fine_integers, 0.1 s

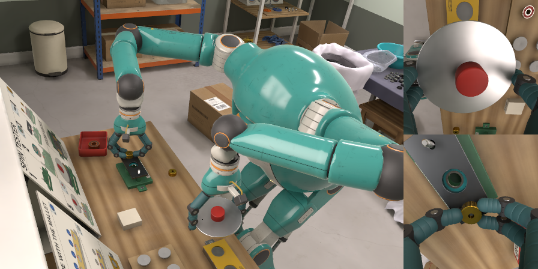R 484 -110 42, 1 0 -100, 90 -43 1, 15, tips 0 -17 129, 12 15 131, -12 15 131. L 414 273 128, 0 0 -100, 100 0 0, 93, tips 0 58 145, 12 -54 147, -12 -51 147. Base. Camera 804 803 797, -43 -70 -56, -88 46 10
48426,-11027,4225,26461,16785,71,1546,0,-1747,12946,1152,1535,13071,-1151,1482,13110,41429,27333,12785,-22247,-22159,-63,9292,0,5757,14549,1152,-5363,14660,-1152,-5127,14694,0,0,0

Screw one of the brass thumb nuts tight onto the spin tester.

48427,-11029,4226,29962,9244,170,80,0,-908,12476,1151,709,12649,-1152,673,12688,41406,27344,12806,-22242,-22156,-66,7789,0,4136,14588,1151,-3919,14772,-1151,-4418,14763,-4,3,-1
